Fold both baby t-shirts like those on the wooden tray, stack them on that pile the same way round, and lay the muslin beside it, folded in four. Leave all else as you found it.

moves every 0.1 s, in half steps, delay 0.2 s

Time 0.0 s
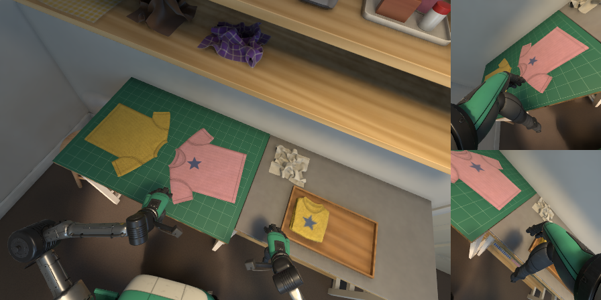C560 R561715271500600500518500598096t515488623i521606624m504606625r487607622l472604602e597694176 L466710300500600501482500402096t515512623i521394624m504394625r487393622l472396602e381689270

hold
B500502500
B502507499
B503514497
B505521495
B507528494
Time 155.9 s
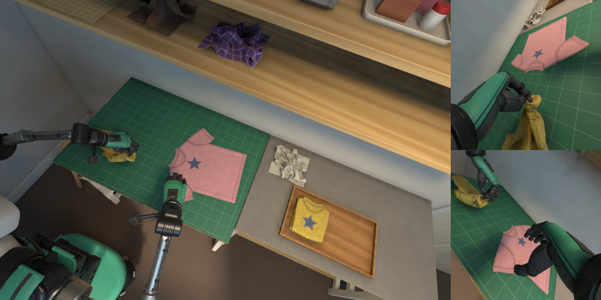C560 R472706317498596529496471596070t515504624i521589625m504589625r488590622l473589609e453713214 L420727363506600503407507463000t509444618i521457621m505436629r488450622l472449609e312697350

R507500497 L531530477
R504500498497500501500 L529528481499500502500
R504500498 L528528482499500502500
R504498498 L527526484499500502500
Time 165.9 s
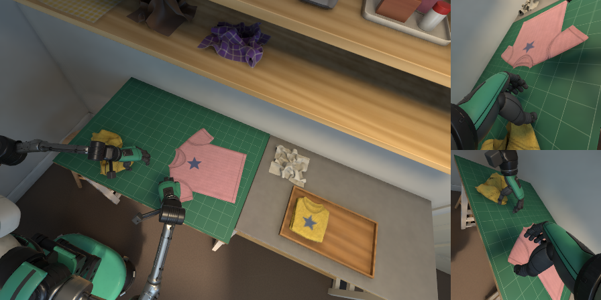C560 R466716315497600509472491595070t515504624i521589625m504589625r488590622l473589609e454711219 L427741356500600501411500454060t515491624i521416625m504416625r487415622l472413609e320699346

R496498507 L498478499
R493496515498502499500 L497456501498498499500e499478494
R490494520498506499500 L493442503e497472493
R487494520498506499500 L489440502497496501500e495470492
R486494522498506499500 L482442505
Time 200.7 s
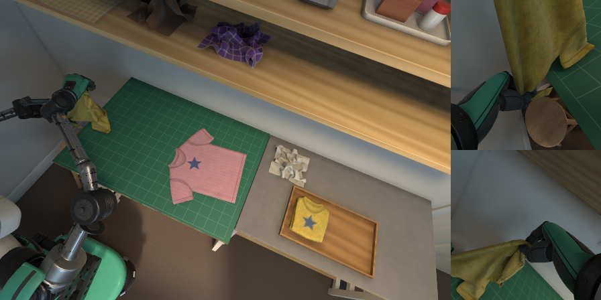C560 R377678408498587549498451587000t525549621i515561626m505550621r488552622l473555609e419676293 L330747416499600500460500408000t539445617i521450625m505464619r487453621l472451609e248707348

hold
hold
hold
hold
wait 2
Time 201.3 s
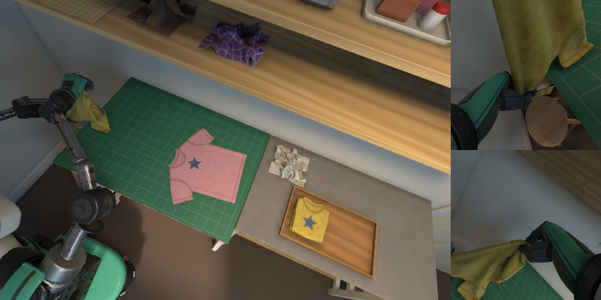C560 R376678408498587549498451587000t525549621i515561626m505550621r488552622l473555609e418676294 L330748416499600500460500408000t541444617i521452625m505464619r487453621l472451609e248707348

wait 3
R492496502500498500500 L472494513
R489496502 L467494514
R486496503 L463494517
R483496504498498499500 L462492518t481478488
R482496502 L462490518501494498500i498519490
R482498502 L463490517
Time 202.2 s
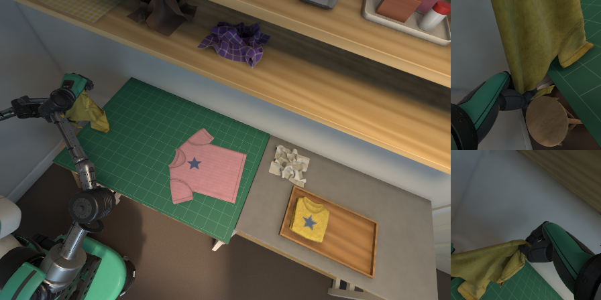C560 R375678408498587549497451587000t525549621i515561626m505550621r488552622l473555609e418676294 L329748416498600500460499408000t542443616i520453624m505464619r487453621l472451609e247707348

R486498503 L483500504
R496498502502498501500 L492500502
R496498502 L493500503500498500500
R492496502500498500500 L488500504
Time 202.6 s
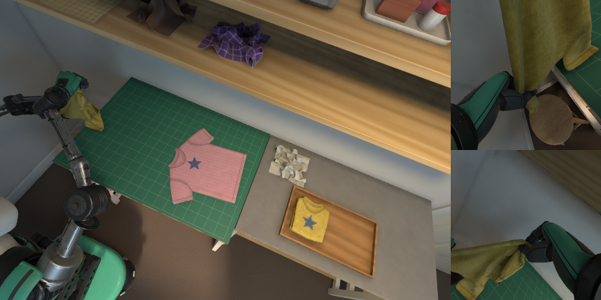C560 R370678410498588548495452588000t525549621i515561626m505550621r488552622l473555609e415676296 L322746419499600501462500407000t541442616i520454624m505464619r487453621l472451609e244707347

R489496502 L485498505
R489496502500498500500 L488498504
R492498502 L491498503
R492498502500498500500 L492498502
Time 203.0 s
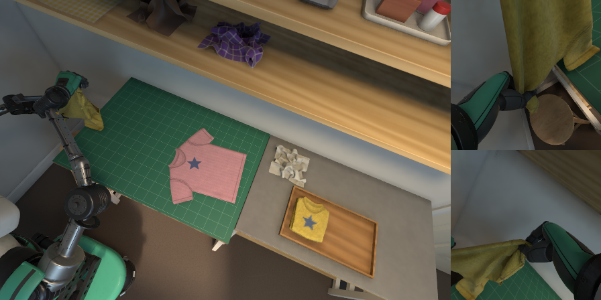C560 R370678410497588548494452587000t525549621i515561626m505550621r488552622l473555609e415677297 L321746420499600501463500407000t541442616i520454624m505464619r487453621l472451609e244708346

L492498502499500497500
R496496499
hold
hold
